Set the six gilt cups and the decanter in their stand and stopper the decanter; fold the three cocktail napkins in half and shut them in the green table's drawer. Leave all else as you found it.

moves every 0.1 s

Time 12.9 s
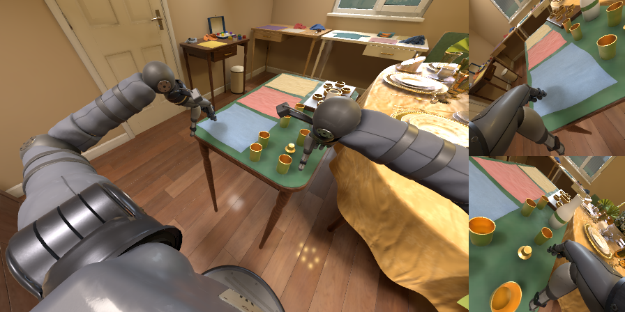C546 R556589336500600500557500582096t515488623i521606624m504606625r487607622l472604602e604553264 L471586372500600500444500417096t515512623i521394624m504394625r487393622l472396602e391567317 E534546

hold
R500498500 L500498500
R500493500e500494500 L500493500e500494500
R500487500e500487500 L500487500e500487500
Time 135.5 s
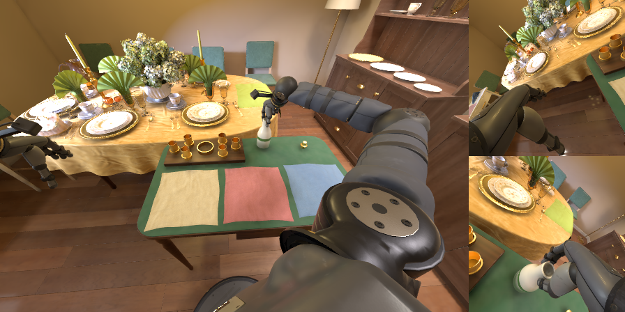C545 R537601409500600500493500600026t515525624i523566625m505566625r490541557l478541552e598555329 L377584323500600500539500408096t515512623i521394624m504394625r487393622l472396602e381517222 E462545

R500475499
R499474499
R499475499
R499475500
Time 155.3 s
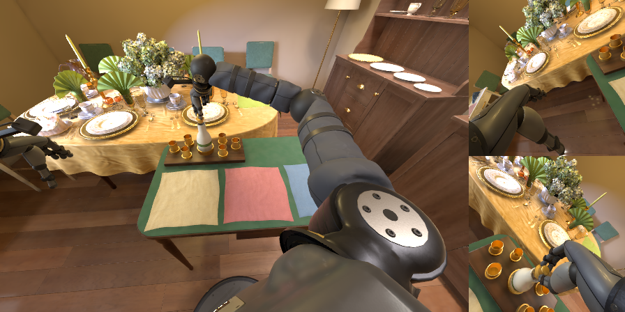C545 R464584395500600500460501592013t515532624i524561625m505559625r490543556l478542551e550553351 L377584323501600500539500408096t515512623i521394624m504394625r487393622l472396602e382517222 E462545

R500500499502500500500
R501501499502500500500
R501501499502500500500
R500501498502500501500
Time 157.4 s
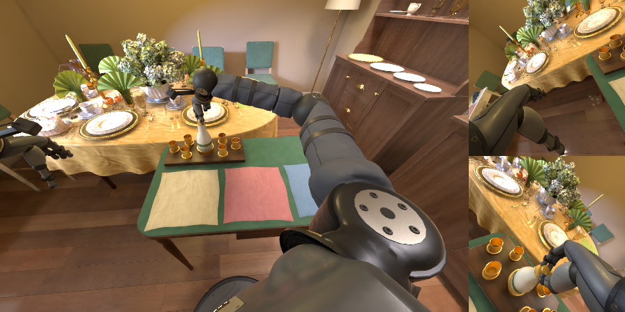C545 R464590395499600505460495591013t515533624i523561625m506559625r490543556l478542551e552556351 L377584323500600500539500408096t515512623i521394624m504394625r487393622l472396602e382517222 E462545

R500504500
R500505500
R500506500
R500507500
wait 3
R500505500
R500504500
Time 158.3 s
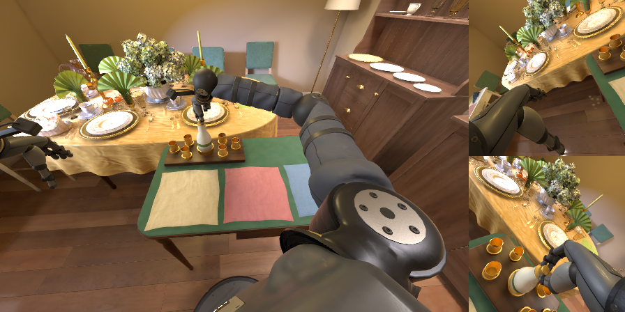C545 R464590395499600505460495591012t515533624i523561625m506559625r490543556l478542551e552556351 L377584323500600500539500408096t515512623i521394624m504394625r487393622l472396602e381517222 E462545

R500503500
R500501500
R500499500
R500498500
R500497500t502522492i498485494m500491496
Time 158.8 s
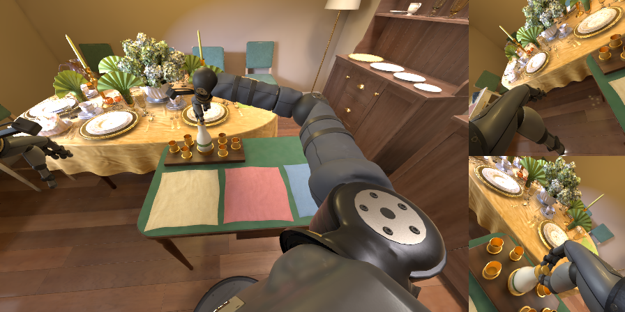C545 R464590395500600505460496591013t515533624i523561625m506559625r490543556l478542551e552556351 L377584323501600500539500408096t515512623i521394624m504394625r487393622l472396602e382516222 E462545

R500495500t502520493m500492496
Rt502522492m500491496
Rt502525490i497483493m500490495
Rt503528488i497482492m500488494
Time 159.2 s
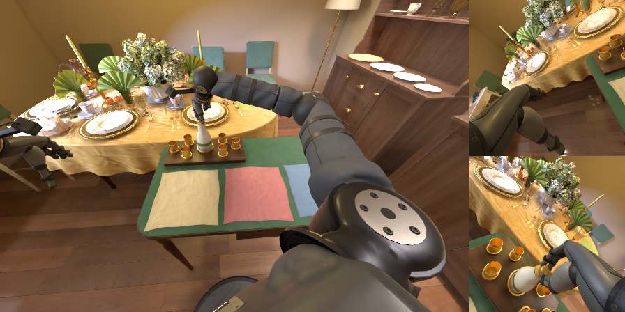C545 R464589395500600505460496591013t515532624i523561625m506559625r490543556l478542551e552556351 L377584323500600500539500408096t515512623i521394624m504394625r487393622l472396602e382516222 E462545

Rt503529488
hold
hold
hold
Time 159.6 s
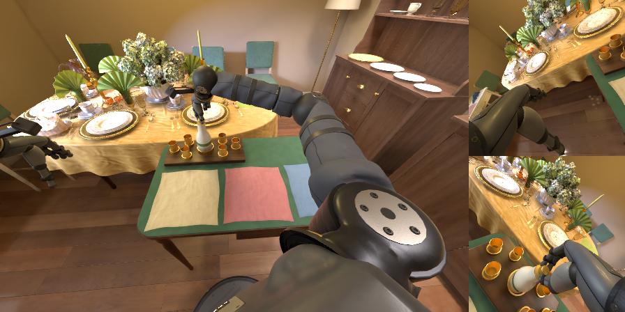C545 R464589395500600505460496591013t515533624i523561625m506559625r490543556l478542551e552556351 L377584323500600500539500408096t515512623i521394624m504394625r487393622l472396602e382516222 E462545

R500500500
R500501500
R500502499
R500502499
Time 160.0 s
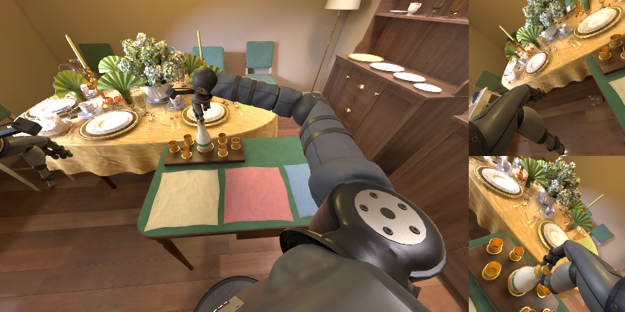C545 R464590395499600505460495591013t515533624i523561625m506559625r490543556l478542551e552556351 L377584323500600500539500408096t515512623i521394624m504394625r487393622l472396602e382517222 E462545

R500503499t503526490i497483494m500489495
R500504500t502520493i498486495m500492496
R501505500t503523491i498484494m500490495
R501506500t503526490i497482493m500489495
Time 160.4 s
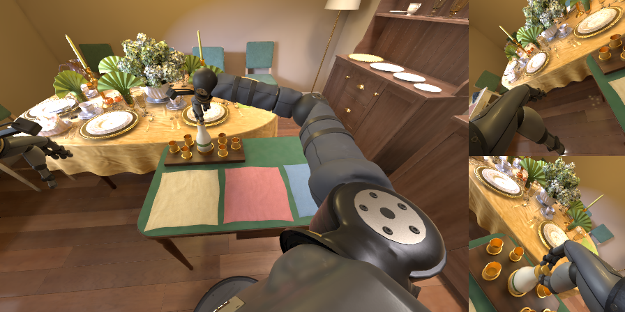C545 R464590395499600505460495591013t515533624i525561625m506559625r490543556l478542551e552556351 L377584323500600500539500408096t515512623i521394624m504394625r487393622l472396602e382517222 E462545

Rt503529488i496481492m499487494
Rm499487494
hold
Rt504528488
hold
R501504500
R501503500
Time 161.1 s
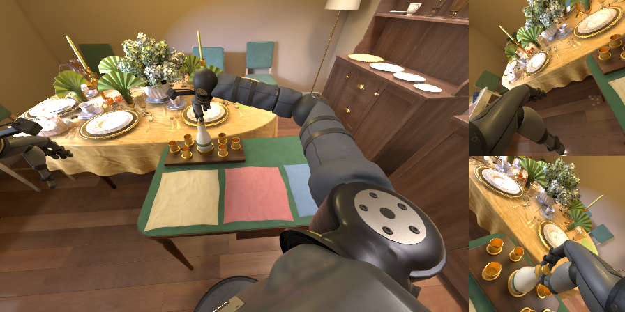C545 R464590395499600505460495591012t515533624i524561625m506559625r490543556l478542551e552556351 L377584323500600500539500408096t515512623i521394624m504394625r487393622l472396602e382517222 E462545

R501502500
R501501500
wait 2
Rt503522492i497485494m500490495
Rt501508498i499495499m500497499
Rt500499500i500501500m500501500
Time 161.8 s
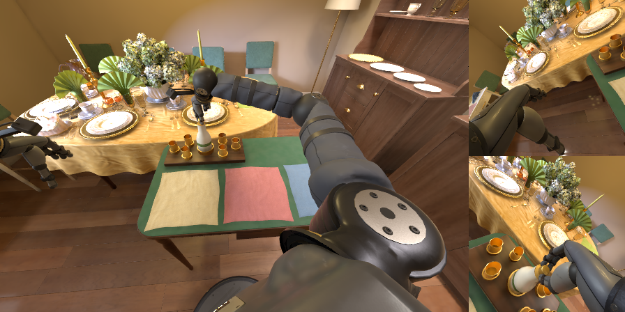C545 R464590395499600505460495591013t515532624i523561626m506559625r490543556l478542551e552556351 L377584323500600500539500408096t515512623i521394624m504394625r487393622l472396602e382517222 E462545

Rt500498500i500502500m500502500
R500501500t500497500i500503500m500503500
Rt500496500i500503500m500504500
Rt500489500i500511499m500513500r500498504l500498504
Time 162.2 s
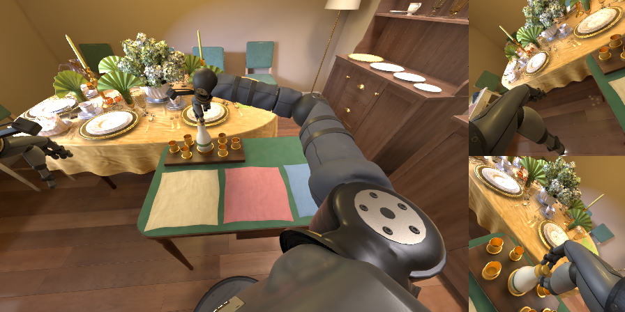C545 R464591395500600505460496591020t515529624i524565626m506563625r490543556l478542551e552556351 L377584323500600500539500408096t515512623i521394624m504394625r487393622l472396602e382517222 E462545

Rt500489500m500513500l500499503
Rm501509500r500498507l501498506
Rr500500504l501500503
Rr500500504l500500503
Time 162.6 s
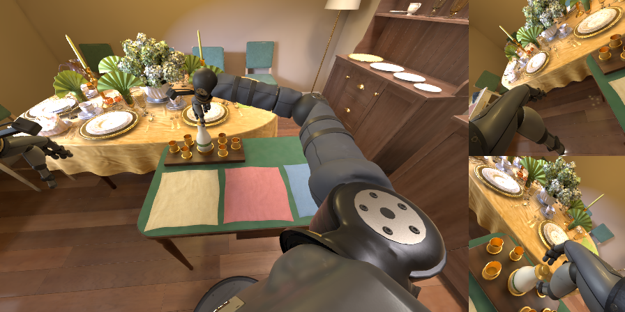C545 R464591395500600505460495591042t515519624i524575625m506575625r490541562l478540556e552556351 L377584323500600500539500408096t515512623i521394624m504394625r487393622l472396602e382516222 E462545

Rl500500502
Rr500500502
Rr500500502
Rl501500501
Rr500499501
hold
R500499499l500499501
R500495499
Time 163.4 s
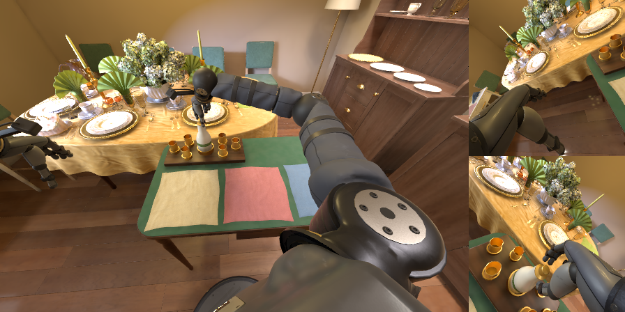C545 R464591395499600505460495591042t515518624i524575625m507575625r490540566l479539559e552556351 L377584323500600500539500408096t515512623i521394624m504394625r487393622l472396602e382517222 E462545

R500490500
R500485500
R500480499
R502478498
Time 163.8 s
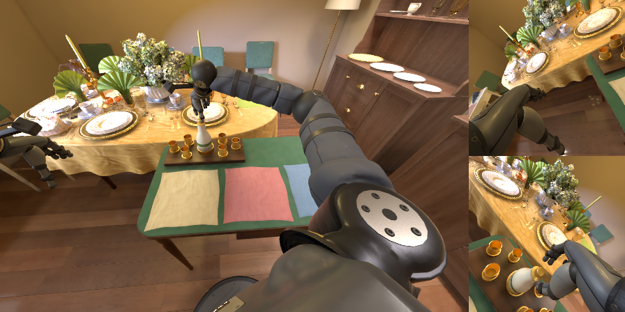C545 R464584395499600505460495591042t515518624i524575625m507575625r490540566l478539560e552554351 L377584323500600500539500408096t515512623i521394624m504394625r487393622l472396602e382517222 E462545

R505479497
R512484492
R520488487499499500500
R528493482499498500500
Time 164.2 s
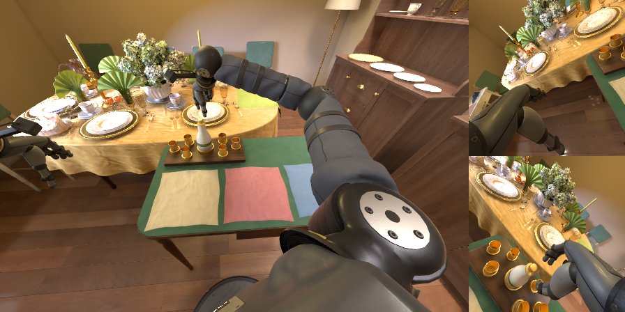C545 R469577391499600504459496591042t515518624i524575625m507575625r490540566l478539560e556551350 L377584323501600500539500408096t515512623i521394624m504394625r487393622l472396602e382517222 E462545

R533497479499498500500e535497491
R535498477499498499500
R535498477498498499500
R535498476498498500500
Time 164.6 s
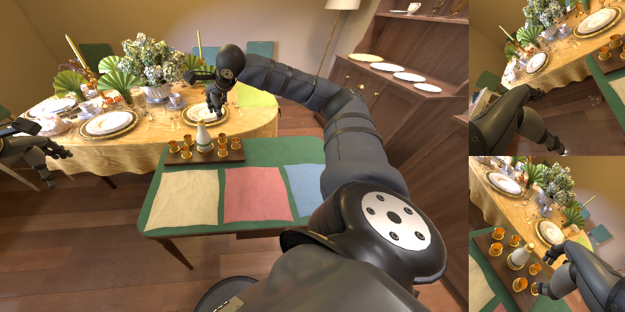C545 R484576381500600503457497590042t515518624i524575625m507575625r490540566l478539560e572551346 L377584323501600500539500408096t515512623i521394624m504394625r487393622l472396602e382517222 E462545

R535498476498498500500
R535498477498498499500
R533498479499498499500
R527498482499498500500
